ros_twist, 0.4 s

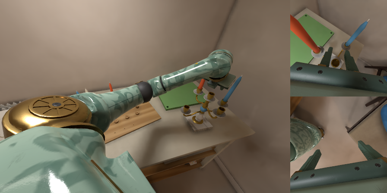R 304 -399 771, 0 0 -100, 58 -82 0, 110. L 670 165 1087, 69 -3 -73, -4 -100 0, 36. Base. Head 50 41. Camera 117 65 1390, 48 58 -66, 77 -64 0

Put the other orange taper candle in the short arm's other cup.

right_twist: {linear: {x: 0.000, y: 0.000, z: 0.000}, angular: {x: 0.00, y: 0.00, z: 0.00}}
right_gripper: {position: 0.110}
left_twist: {linear: {x: -0.170, y: 0.173, z: 0.000}, angular: {x: -0.01, y: 0.11, z: 0.51}}
left_gripper: {position: 0.036}
cmd_vel: {linear: {x: 0.000, y: 0.000}, angular: {z: 0.000}}
head: {pan: 0.00, tilt: 0.00}
